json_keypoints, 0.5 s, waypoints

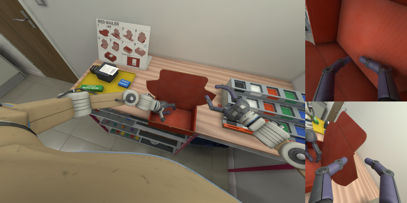R 459 -147 1113, 67 73 -14, 64 -46 61, 44, tips 0 -31 146, 0 30 147. L 431 11 904, 38 -56 -73, -41 61 -68, 19, tips 0 16 144, 0 -19 146. Base. Head 17 57. Camera 77 19 1531, 52 16 -84, 29 -96 0
{"right": {"points": [378.8, -234.6, 1129.9, 438.4, -132.1, 1093.3, 479.1, -161.5, 1132.4], "thumb": [0.0, -30.5, 146.1], "index": [0.0, 29.7, 146.6]}, "left": {"points": [384.4, 78.4, 992.6, 422.7, 23.1, 891.4, 438.4, -0.5, 917.5], "thumb": [0.0, 15.9, 143.8], "index": [0.0, -19.3, 146.1]}, "base": [0.0, 0.0, 0.000], "head": [0.299, 0.999]}

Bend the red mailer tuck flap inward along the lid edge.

{"right": {"points": [414.7, -239.5, 1132.1, 460.9, -128.1, 1102.5, 497.4, -148.8, 1151.2], "thumb": [0.0, -30.7, 146.3], "index": [0.0, 29.0, 146.6]}, "left": {"points": [382.3, 80.5, 977.8, 411.0, 39.2, 861.8, 443.8, -10.2, 914.7], "thumb": [0.0, 56.7, 148.7], "index": [0.0, -19.3, 146.0]}, "base": [-0.1, 0.1, -0.001], "head": [0.288, 0.988]}
